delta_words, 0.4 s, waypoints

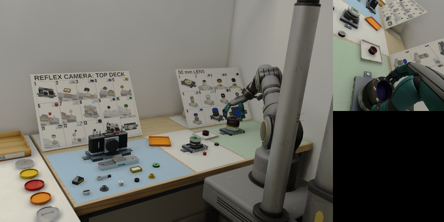R 345 428 1426, 0 100 1, -99 0 12, 55, tips 13 5 104, 18 73 105, 3 73 105. Base. Camera 499, 2 28 96, 100 -6 0

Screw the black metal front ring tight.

R right 1 near 1 ccw 4 close 20t501526497i499484499m500492499 B500500500
